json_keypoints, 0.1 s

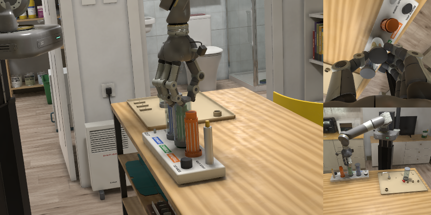R 639 -161 180, -1 -2 -100, -63 -78 2, 50, tips 0 -35 176, 30 25 176, 0 38 178, -30 25 176. Base. Camera 951 -1618 534, -24 94 -25, 97 23 -7
{"arm": {"points": [639.4, -159.5, 299.7, 660.5, -134.3, 179.1, 616.6, -188.7, 180.3], "thumb": [0.0, -34.9, 175.5], "index": [30.3, 25.4, 176.2], "middle": [0.0, 38.4, 178.4], "ring": [-30.3, 25.5, 176.3]}, "base": [0.0, 0.0, 0.000]}

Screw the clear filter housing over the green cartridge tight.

{"arm": {"points": [640.3, -160.1, 298.3, 661.7, -145.0, 177.8, 616.4, -178.5, 178.8], "thumb": [0.0, -33.9, 175.0], "index": [30.3, 25.3, 176.1], "middle": [0.0, 36.9, 177.9], "ring": [-30.3, 26.0, 176.4]}}
